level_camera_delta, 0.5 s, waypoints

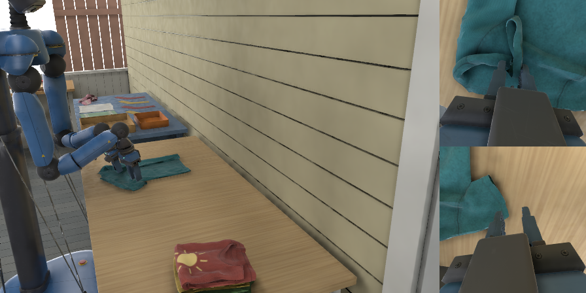R -388 681 1589, 19 98 8, 70 -8 -71, 32. L -517 714 1774, 16 95 27, 59 13 -80, 25. Base. Camera 753, -1 33 95, 100 3 0

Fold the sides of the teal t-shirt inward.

L521497458479502495500 B500500500
